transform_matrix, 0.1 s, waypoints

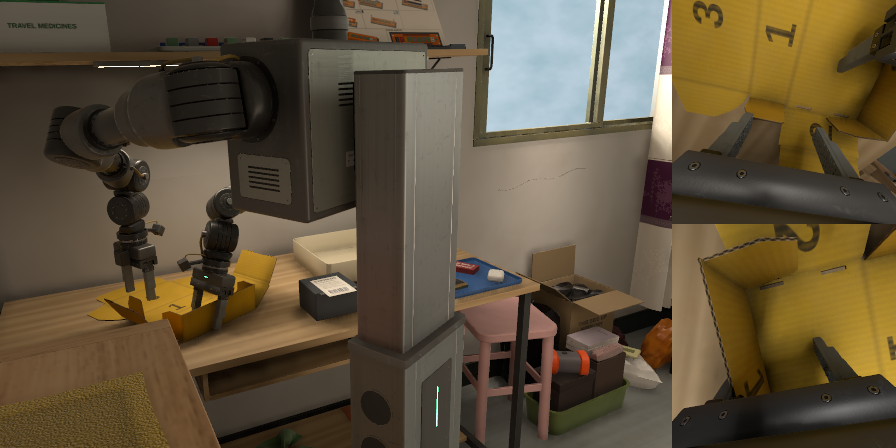R 454 17 16, 2 31 -95, 100 1 3, 75. L 574 113 95, -1 0 -100, -100 -1 1, 80. Base. Camera -579 758 593, 61 -74 -27, -78 -63 -3
right matrix: -0.019 1.000 0.021 0.454 0.950 0.011 0.311 0.017 0.311 0.026 -0.950 0.016; gripper: 0.075
left matrix: 0.007 -1.000 -0.009 0.574 -1.000 -0.007 -0.001 0.113 0.000 0.009 -1.000 0.095; gripper: 0.080
base: 0.000 0.000 0.000

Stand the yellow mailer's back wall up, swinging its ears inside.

right matrix: -0.012 1.000 -0.003 0.455 0.950 0.012 0.312 0.017 0.312 0.001 -0.950 0.008
left matrix: 0.014 -1.000 -0.005 0.600 -1.000 -0.014 0.001 0.114 -0.001 0.005 -1.000 0.060
base: 0.000 0.000 -0.001
